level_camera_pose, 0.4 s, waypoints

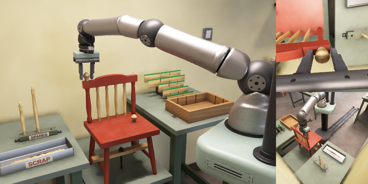R -245 303 1188, -7 100 4, -88 -4 -47, 39. Base. Camera 585, 0 30 95, 100 1 0
R439576547493600504412496453039 B500500500

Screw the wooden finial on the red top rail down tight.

R439576547493600504481502402039 B499500500
